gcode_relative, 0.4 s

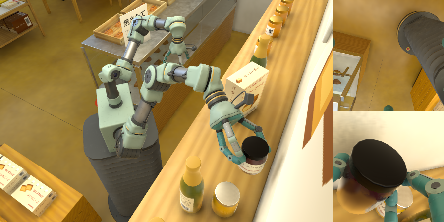R 352 -591 1638, 10 -94 -32, -100 -10 -1, 51, tips 0 -63 149, 13 13 147, -14 13 147. L 406 217 1325, 0 0 -100, 0 -100 0, 142, tips 0 82 147, 71 -41 147, -71 -41 147. Camera 111 -859 2179, 12 65 -75, 97 -25 -5

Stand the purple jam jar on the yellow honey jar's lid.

T1 G91 G1 X-39.7 Y-16.4 Z16.6 A0.2 B0.2 C-13.6 S36.2
T2 G91 G1 X0.5 Y0.3 Z-0.1
